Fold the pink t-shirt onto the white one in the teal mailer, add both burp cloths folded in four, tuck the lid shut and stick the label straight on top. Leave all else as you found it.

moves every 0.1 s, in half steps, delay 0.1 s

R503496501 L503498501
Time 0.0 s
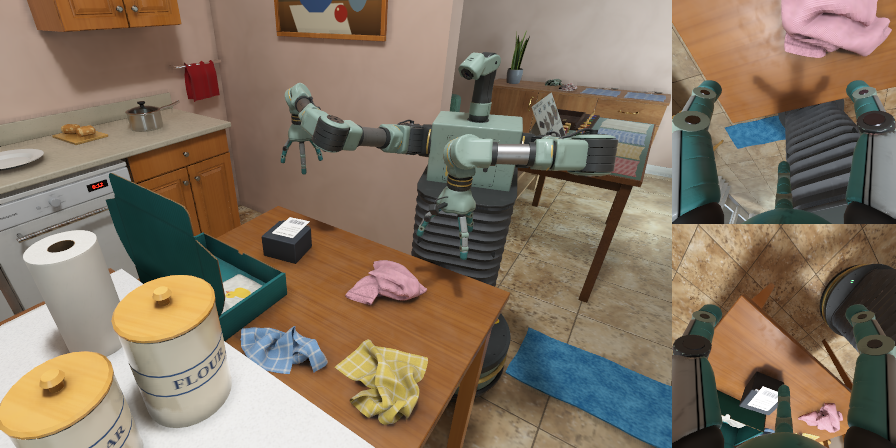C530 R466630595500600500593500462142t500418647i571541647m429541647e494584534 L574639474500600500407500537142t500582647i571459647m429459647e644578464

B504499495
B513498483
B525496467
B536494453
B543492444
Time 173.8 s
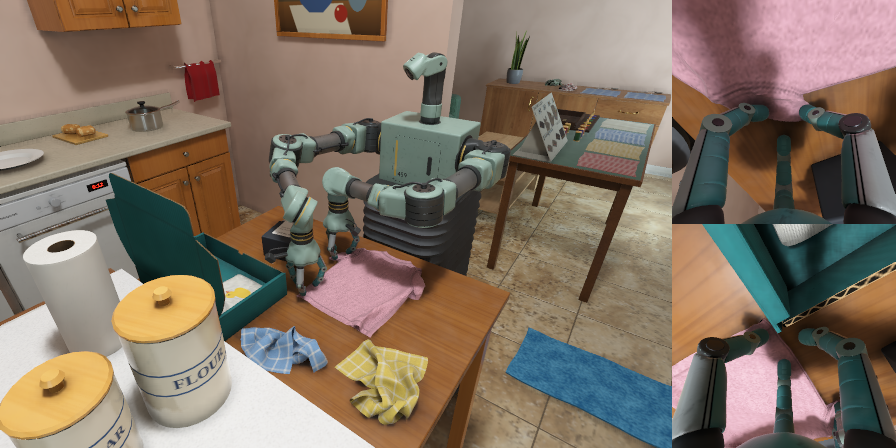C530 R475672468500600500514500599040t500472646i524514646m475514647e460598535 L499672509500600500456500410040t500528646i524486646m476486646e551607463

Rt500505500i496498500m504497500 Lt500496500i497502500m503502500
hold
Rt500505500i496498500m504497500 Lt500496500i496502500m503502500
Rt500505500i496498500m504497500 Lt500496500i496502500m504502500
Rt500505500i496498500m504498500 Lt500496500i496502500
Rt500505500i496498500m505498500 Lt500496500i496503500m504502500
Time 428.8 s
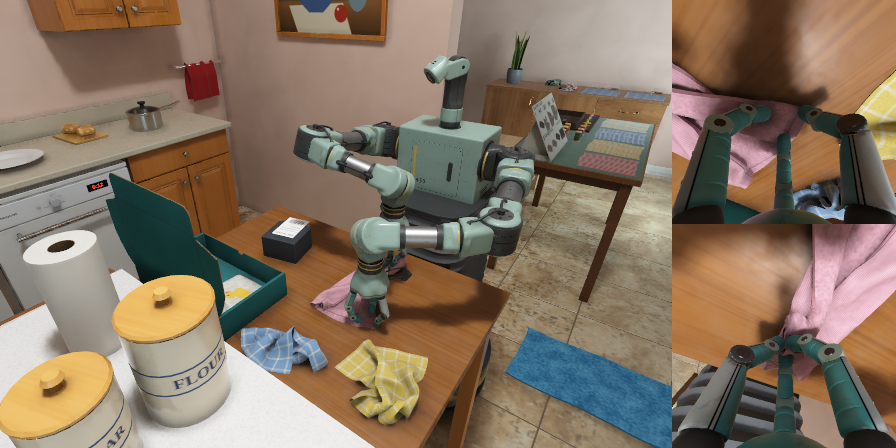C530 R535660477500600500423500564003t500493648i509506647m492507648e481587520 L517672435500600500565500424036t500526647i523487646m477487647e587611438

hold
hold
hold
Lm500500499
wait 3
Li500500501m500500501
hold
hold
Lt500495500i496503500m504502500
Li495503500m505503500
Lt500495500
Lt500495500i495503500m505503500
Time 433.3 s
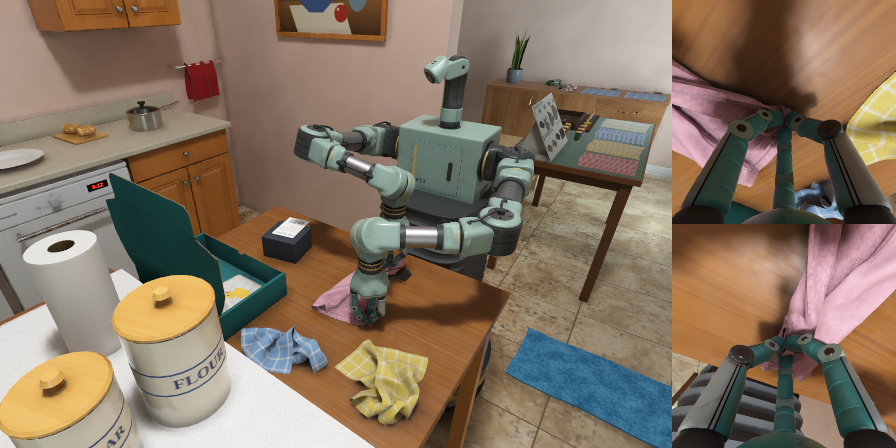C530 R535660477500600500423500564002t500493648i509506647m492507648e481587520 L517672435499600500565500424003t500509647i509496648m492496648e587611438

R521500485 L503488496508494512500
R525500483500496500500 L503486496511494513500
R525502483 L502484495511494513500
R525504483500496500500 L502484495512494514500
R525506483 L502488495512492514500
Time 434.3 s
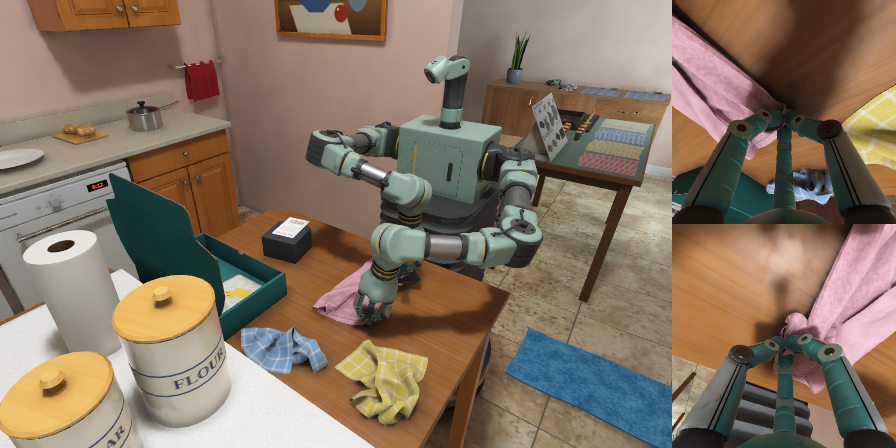C530 R544662469500600500420500560002t500493648i509506647m492507648e490589512 L517668432481597515569524432002t500509647i509496648m492496648e597616434

R521516487500496500500 L504492494514494515500
R517514489 L503494496511494513500
R514512493 L503496496508496512500
hold
hold
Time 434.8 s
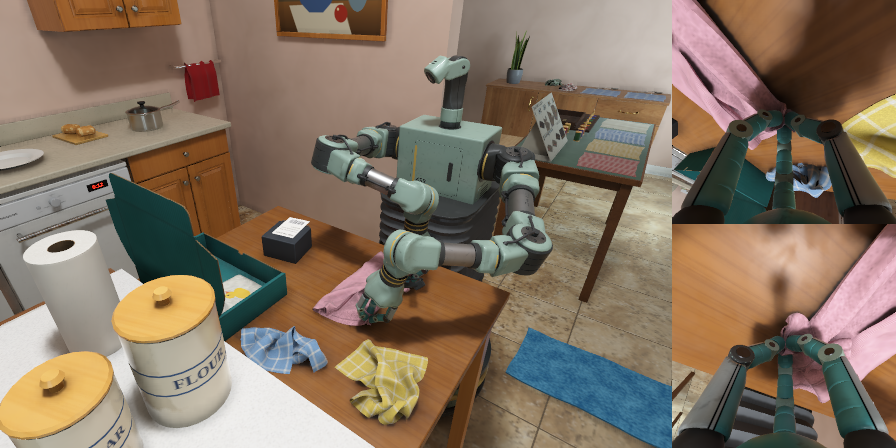C530 R548666466500600500419500559002t500493648i509506647m492507648e494591509 L517667431471593522569536437002t500509647i509496648m492496648e602620433

hold
L499496503500498500500
hold
hold
L501496502500500500500
R503498501 L503498501
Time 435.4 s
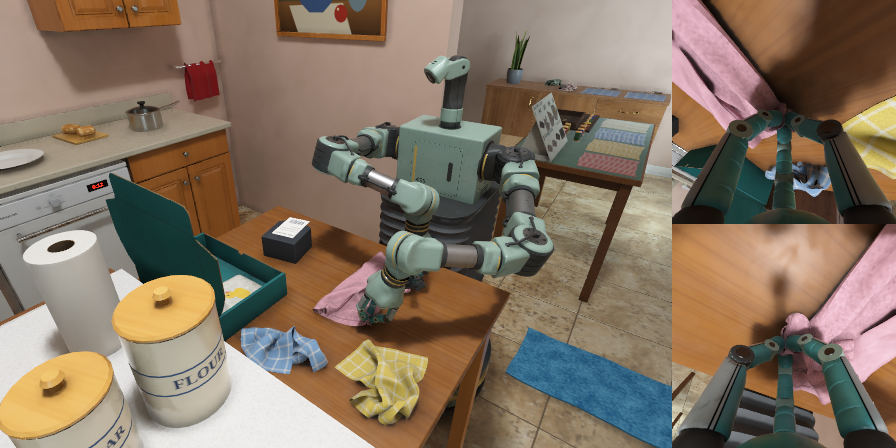C530 R549666466500600500419500559002t500493648i509506647m492507648e494592509 L517667431470593522569537438002t500509647i509496648m492496648e603621433

R507500496 L507498496
R514502493 L514498493503498501500
R522504487 L521500487
R527506482 L526500485504496503500
R530506480 L529500481504496503500
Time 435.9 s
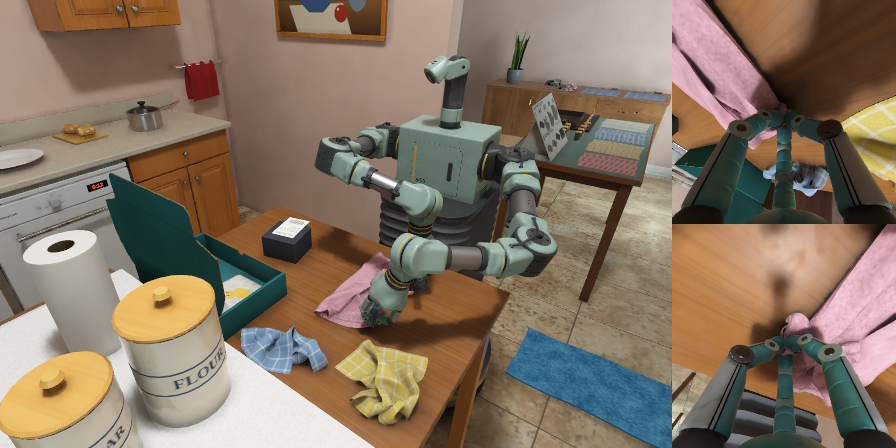C530 R551667464500600500419500559002t500493648i509506647m492507648e496592507 L519668429470592523569538439002t500509647i509496648m492496648e605621433

R527506482 L527500482
R524504486 L522500487503498501500
R515502490 L516498492503498501500
hold
R503498501 Lm538522463
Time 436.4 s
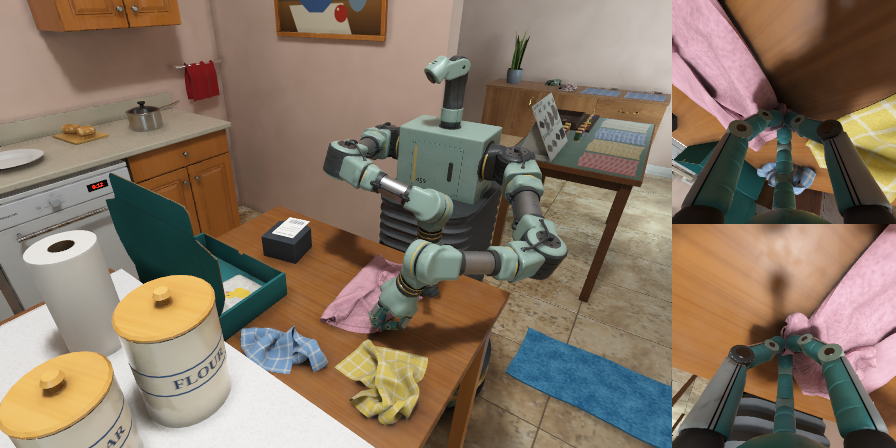C530 R556668461500600500419500559002t500493648i509506647m492507648e502594504 L524668425468591525570540441002t500509647i509496648m492496648e609622432

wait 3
L499498503
hold
hold
R497492504 L497492504497500499500
R495486507 L496488504496500497500
R489476510 L493482508495500494500
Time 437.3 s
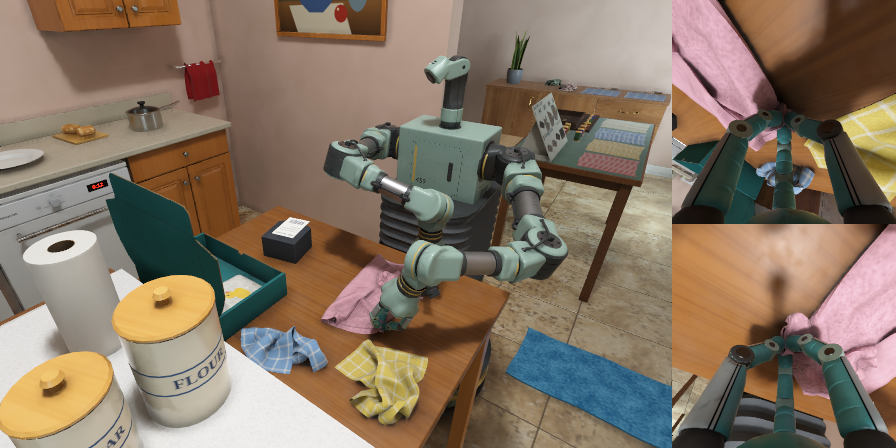C530 R556668461500600500419500559002t500493648i509506647m492507648e503594504 L524668425468592524570540441002t500509647i509496648m492496648e610622432

R485472514 L490480512493500490500
R479468517 L487478513492500488500
R479470520 L483478515490500489500
R477474521500502500500 L479480517489500487500
R475478521 L479482517489500487500
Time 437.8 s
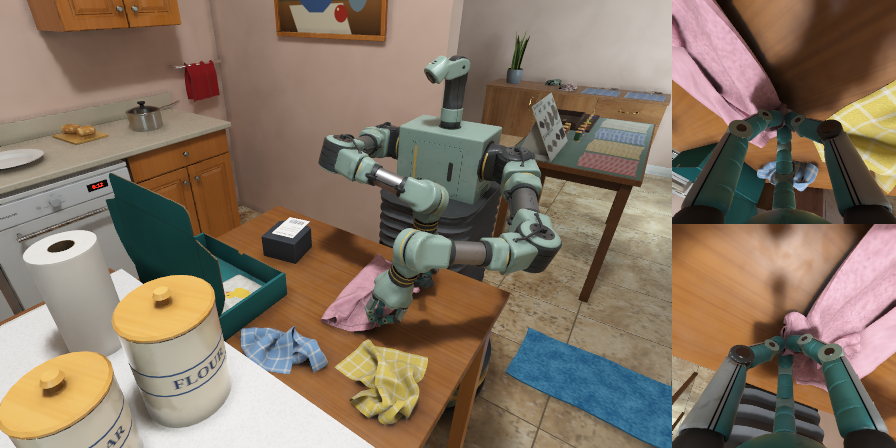C530 R553663463500600500419500559002t500493648i509506647m492507648e499590506 L522664427474595520573533439002t500509647i509496648m492496648e605618432

R471482523 L476486519491500487500
R470486524500502500500 L476488519491500487500
R469490527500504500500e467506519 L476492519489500487500
R469494527e467508519 L476494519488500486500
R469498527500504500500e466504521 L477496521488500486500
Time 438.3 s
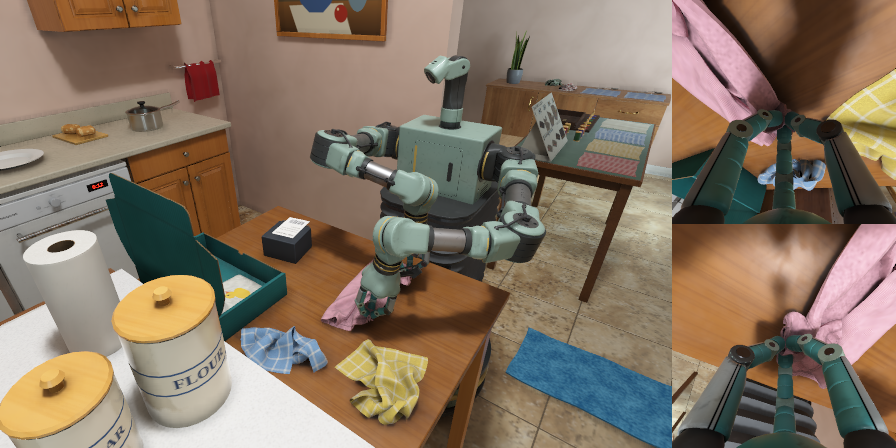C530 R547660468500600500420500560002t500493648i509506647m492507648e493588510 L517663430483598513575521437002t500509647i509496648m492496648e597613434

R469500527500504500500e468506521 L477498521488500486500
R471504526500504500500e471508519 L476502519489500487500
R472508525500504500500e471510519 L478506518489500487500
R471512523500506500500 L476508519490500489500
R471514523500506500500 L479510520492500488500
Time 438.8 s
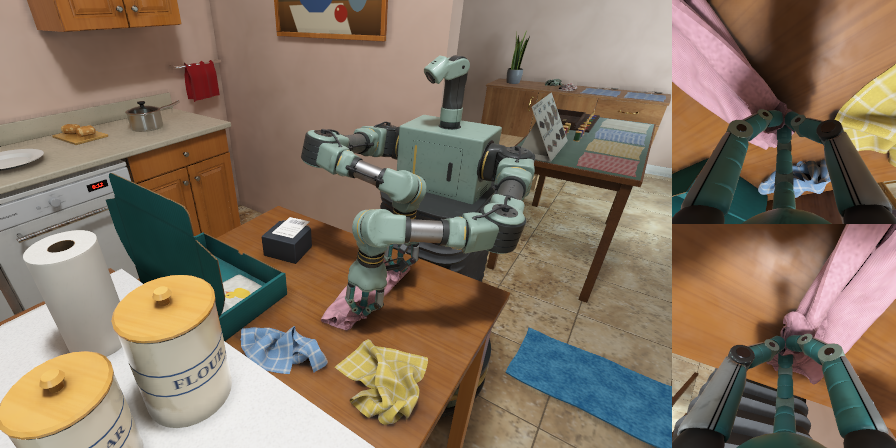C530 R541661473500600500422500562002t500493648i509506647m492507648e487589515 L512664433492600505576509436002t500509647i509496648m492496648e588609438

R473518522500506500500 L480514519493498490500
R475518521500506500500 L481516516493500490500
R480518519500506500500 L485514514494500492500
R485514514 L490512512
L494506510496500497500
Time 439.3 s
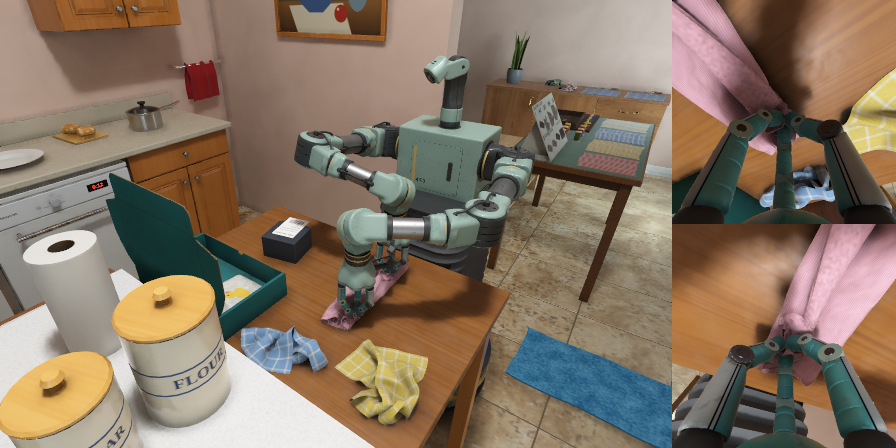C530 R535665477500600500425500566002t500493648i509506647m492507648e481591518 L508667436499600501577501436002t500509647i509496648m492496648e580608442

hold
hold
hold
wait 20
R498496505 L497494504
R495494507 L492490506
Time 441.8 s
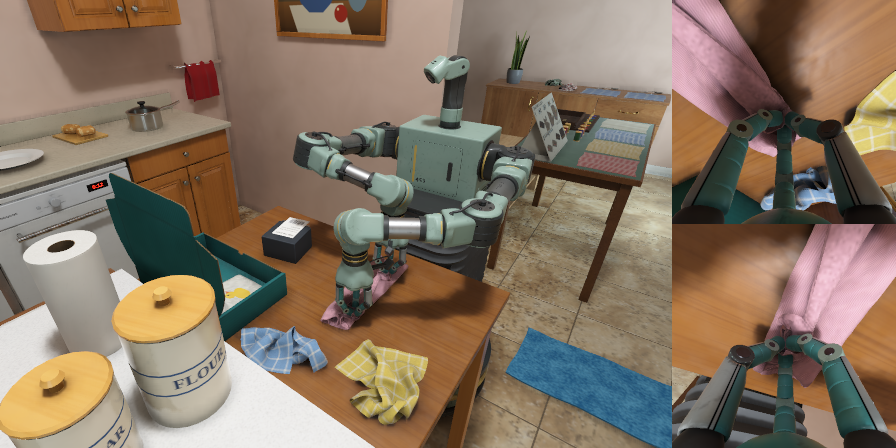C530 R535666477500600500425500566002t500493648i509506647m492507648e480592519 L508668437500600500577500436002t500509647i509496648m492496648e578609443

R489490510 L486486512
R485488514 L480484514
R481488516 L477484516
R481492516 L473486518
R479496517 L471492519
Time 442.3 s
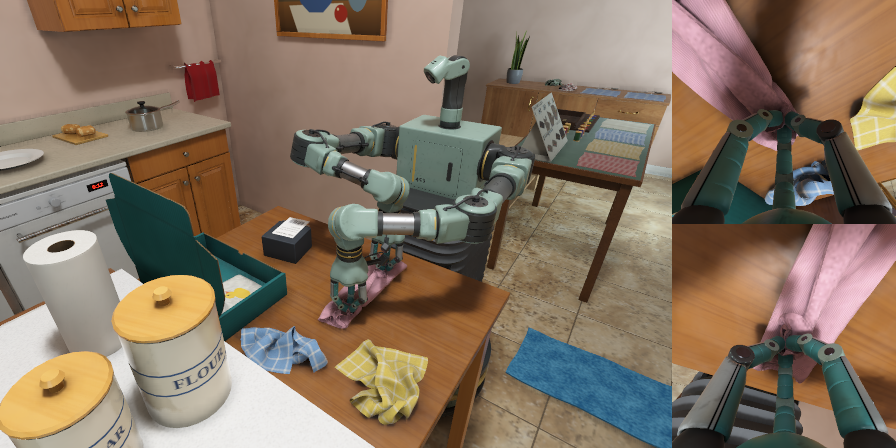C530 R532664479500600500425500566002t500493648i509506647m492507648e478591521 L504665439500600500577500436002t500509647i509496648m492496648e575607445

R479498517 L470498517
R479502517 L470504517
R481504516 L471508514
R485506514 L478510513
R487506511 L485508510
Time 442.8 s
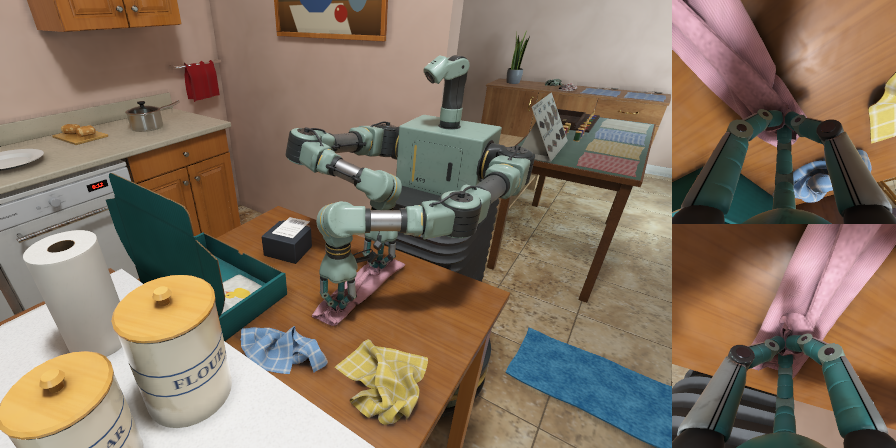C530 R528665482500600500425500566002t500493648i509506647m492507648e475590525 L498666442500600500577500436002t500509647i509496648m492496648e568607450

L492506506
L497502504
hold
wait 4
L504498500
hold
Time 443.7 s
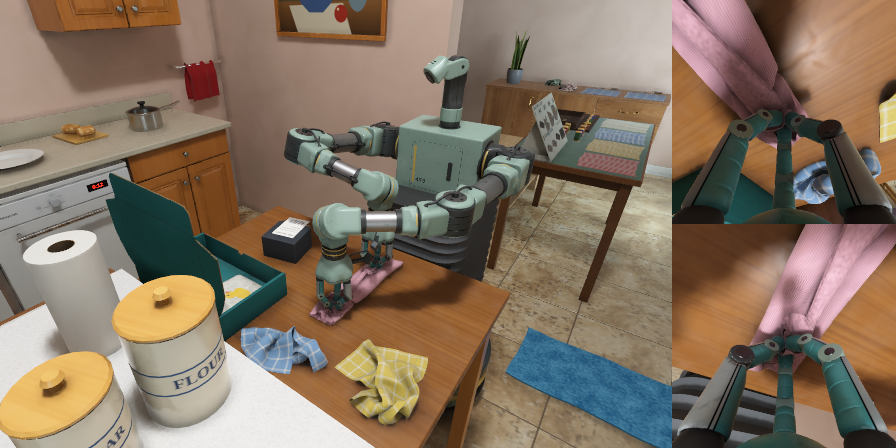C530 R526666483500600500425500566002t500493648i509506647m492507648e473591527 L496667443500600500577500436002t500509647i509496648m492496648e566608452

hold
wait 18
R506494499 L510492497
R513490496 L517488494
R521482489 L527480487
R530478483 L535476480
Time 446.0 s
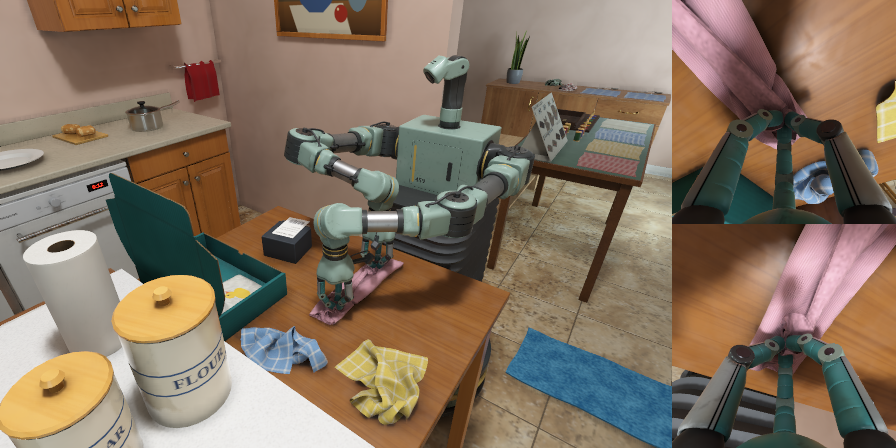C530 R527665483500600500425500566002t500493648i509506647m492507648e474591526 L497667442500600499577499436002t500509647i509496648m492496648e567608451

R534476479 L541474475
R537476475 L544476476
R538478474 L546478475
R538480474 L545480473
R540482473 L545482473
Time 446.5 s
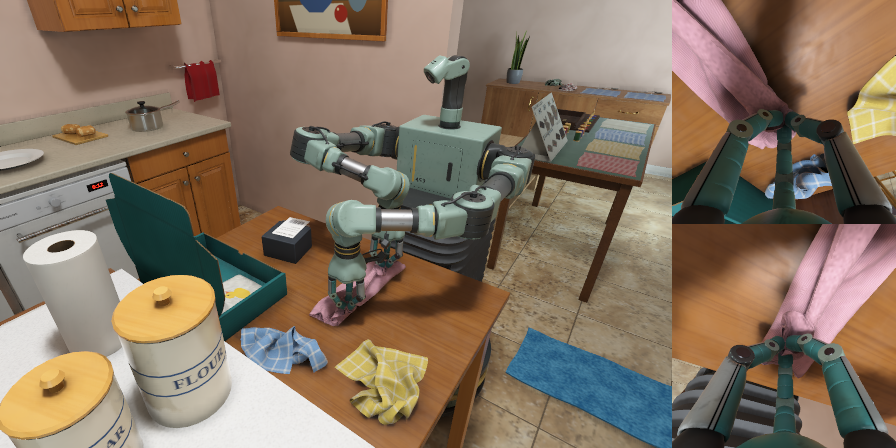C530 R533661478500600500425500566002t500493648i509506647m492507648e479588521 L504663437500600499577500436002t500509647i509496648m492496648e575605446

R542484472 L545484473
R543488470 L546488472
R545492469 L546490470
R545496469 L546496470
R543500470 L544500471
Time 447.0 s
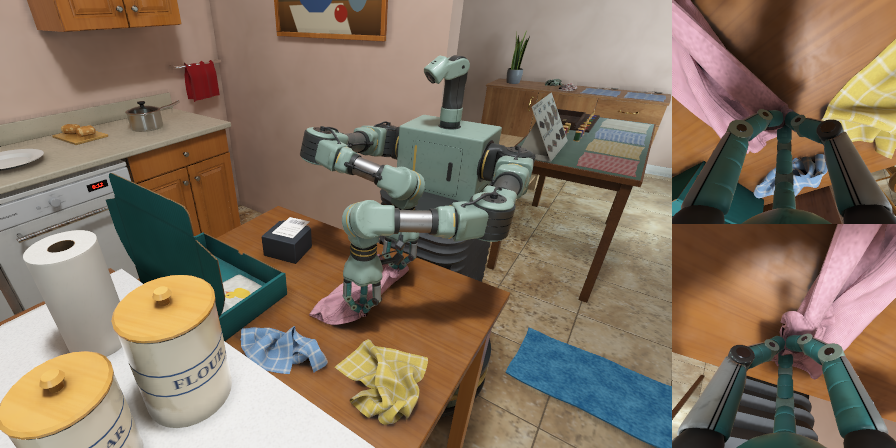C530 R541659472500600500425500566002t500493648i509506647m492507648e487587515 L513660431500600499577500436002t500509647i509496648m492496648e583603440

R537502475 L538502477
R529504481 L530502483
R518502491 L518500491
L509500496
hold
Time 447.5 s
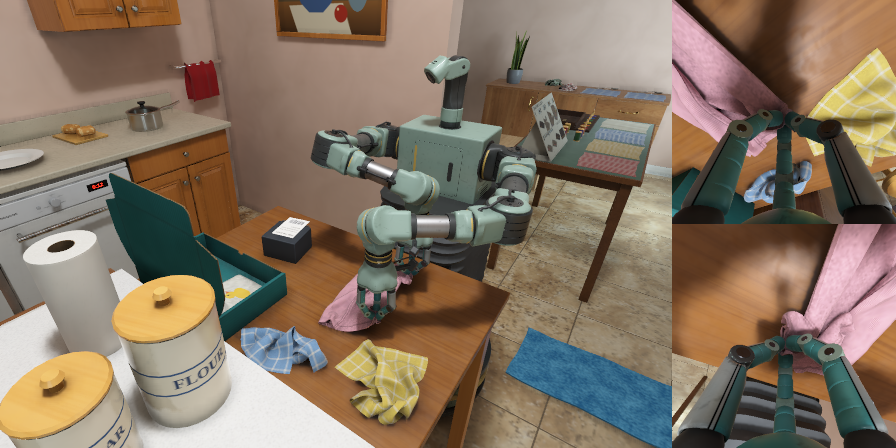C530 R548659467500600500425500566002t500493648i509506647m492507648e494588510 L520661426500600500577500436002t500509647i509496648m492496648e590603437

hold
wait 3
L498496505
hold
hold
L499496503
